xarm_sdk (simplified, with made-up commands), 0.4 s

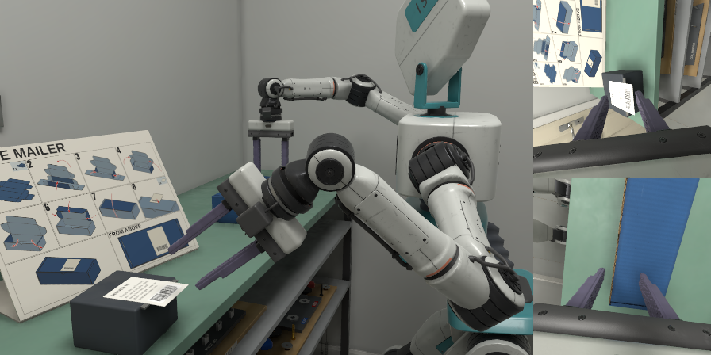R 536 -128 952, 0 1 -100, 100 7 0, 69. L 371 638 979, 78 4 -62, -62 -9 -78, 54. Base. Camera 20 1237 1249, 35 -91 -20, -93 -36 -1
right.set_servo_cartesian([535.6, -128.2, 952.2, -179.9, -0.6, 94.3])
right.set_gripper_position(460)
left.set_servo_cartesian([371.4, 637.8, 979.2, -128.4, -2.4, -85.0])
left.set_gripper_position(359)
base.move(0.0, 0.0, 0.0)

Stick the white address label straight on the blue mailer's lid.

right.set_servo_cartesian([576.8, -155.7, 963.8, -179.9, -20.2, 93.9])
right.set_gripper_position(375)
left.set_servo_cartesian([366.3, 652.4, 978.1, -127.9, -0.3, -86.0])
base.move(-0.1, 0.0, 0.0)
